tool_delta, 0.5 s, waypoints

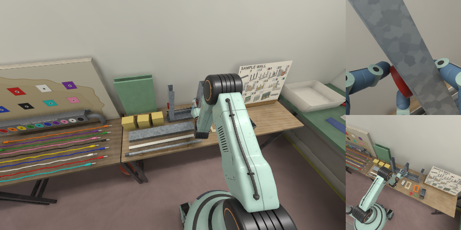R 169 607 626, 2 -1 100, 50 86 -1, 40, tips 0 -26 147, 28 16 147, -23 13 147. Base. Head -12 50. Camera 759, 0 77 64, 100 0 0

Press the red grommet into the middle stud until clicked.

R500500500500500500471t500537475i452472463m543476460 B500500500
